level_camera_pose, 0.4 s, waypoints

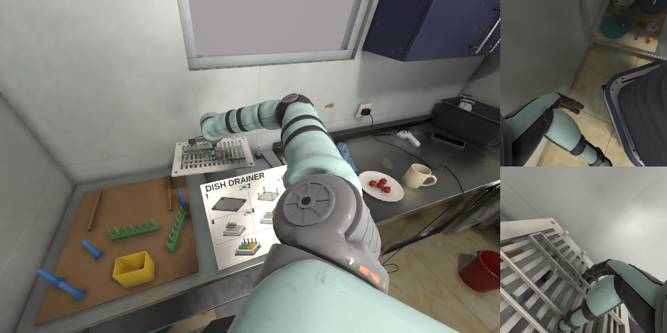R -141 504 667, 2 100 2, -19 -1 98, 69, tips 14 -3 105, 18 78 106, 3 79 105. L -211 959 -281, 69 73 5, 73 -68 -10, 81, tips 13 10 103, 18 -89 104, 3 -90 105. Base. Head -59 40. Camera 1497, 2 66 75, 100 -3 0
R465626417502600502481499598069t500500500i500500500m500500500 L447740180569573505573432490081t500500500i500500500m500500500 B500500500 E500500

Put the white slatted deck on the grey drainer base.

R487629426505600504465498594054t501515502i499486500m500498500 L447740180569572505572432489081 B500500499 E501500
